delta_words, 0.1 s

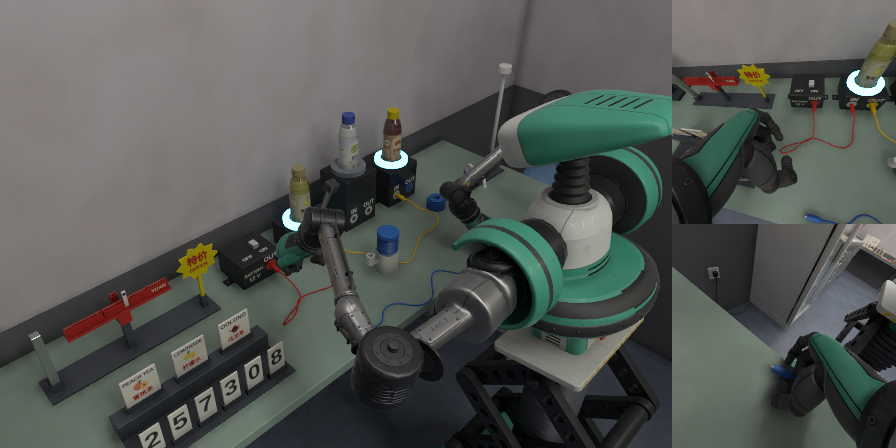R 416 1011 1286, 13 96 24, 86 1 -51, 14, tips 17 26 106, 17 67 107, 6 43 74, -10 40 66, -22 39 60. L -74 819 991, 26 91 32, 94 -16 -31, 14, tips 17 -26 106, 17 -68 108, 7 -44 74, -10 -40 66, -22 -40 59. Base. Camera 1012, -1 58 81, 100 1 0

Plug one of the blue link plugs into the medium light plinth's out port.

R down 4 open 1t500500500i500501500m499500500r500500500l500500500 L right 0 open 1t500500500i500499500m500500500r500500500l500500499 B500500500
